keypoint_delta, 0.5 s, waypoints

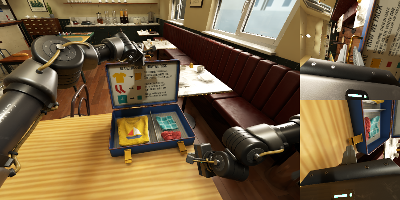R 185 540 321, -24 76 61, -13 -65 75, 0. L -38 236 765, 19 35 92, 6 93 -36, 20. Base. Head 4 36. Camera 637, 0 59 81, 100 0 0

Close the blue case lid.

R500500500501503497500497503 L500501501500489503501509495 B500500500 E500501
